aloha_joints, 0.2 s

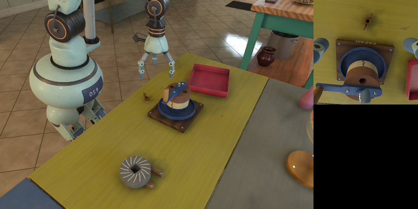R joints -9 7 125 -2 41 -49, 353 55 176, -1 0 -100, 51 86 0, 119, tips 0 -67 147, 59 34 147, -58 33 147. Torso joints 269. Base. Camera 679 -655 638, -31 70 -64, 90 43 3
[-0.152, 0.120, 2.176, -0.034, 0.710, -0.856, 0.84, 0.000, -0.067, 0.147, 0.059, 0.034, 0.147, -0.058, 0.033, 0.147, 0.269, 0.000, 0.000, 0.000]

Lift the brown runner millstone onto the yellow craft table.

[-0.118, 0.213, 2.004, -0.024, 0.787, -0.836, 0.85, 0.000, -0.067, 0.147, 0.059, 0.034, 0.147, -0.059, 0.034, 0.147, 0.269, 0.000, 0.000, 0.000]
